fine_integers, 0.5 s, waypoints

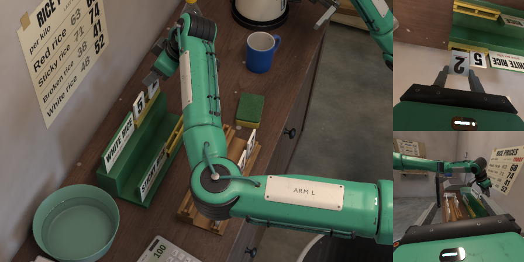R 444 -256 308, 32 95 -7, 92 -29 27, 110. L 740 -32 206, 54 -3 -84, 6 100 1, 49. Camera 306 908 1316, 20 -58 -79, -95 -33 0
44400,-25591,30842,-13911,-13299,-15884,11000,73951,-3216,20559,842,25742,-133,4880

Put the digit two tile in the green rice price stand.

44379,-25519,30890,-13900,-13335,-15898,11000,75297,-3803,19112,813,25641,-192,3780
